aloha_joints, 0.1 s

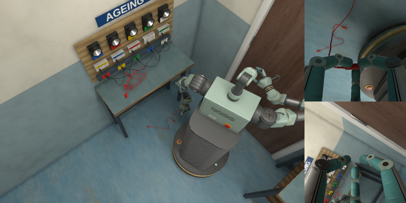R joints 89 54 -124 138 -40 -50 -44, 452 -58 1020, 61 79 0, 0 0 -100, 22, tips 0 -19 146, 16 9 146, -16 9 146. L joints 25 30 -114 51 -128 25 -3, 180 316 344, -12 0 -99, 61 -79 -8, 13, tips 0 15 131, 13 -7 132, -13 -6 131. Torso joints 331. Base. Camera -677 39 2298, 36 28 -89, 55 -83 -3
[0.437, 0.519, -1.988, 0.888, -2.236, 0.436, -0.047, 0.09, 0.000, 0.015, 0.131, 0.013, -0.007, 0.132, -0.013, -0.006, 0.131, 1.560, 0.940, -2.157, 2.409, -0.701, -0.864, -0.761, 0.15, 0.000, -0.019, 0.146, 0.016, 0.009, 0.146, -0.016, 0.009, 0.146, 0.331, 0.000, 0.000, 0.000]

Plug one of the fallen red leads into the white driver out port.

[0.428, 0.497, -1.994, 0.841, -2.177, 0.416, -0.091, 0.00, 0.000, 0.013, 0.131, 0.012, -0.007, 0.131, -0.009, -0.003, 0.128, 1.548, 0.937, -2.163, 2.401, -0.721, -0.870, -0.751, 0.15, 0.000, -0.019, 0.146, 0.016, 0.009, 0.146, -0.015, 0.009, 0.146, 0.350, 0.000, 0.000, 0.000]
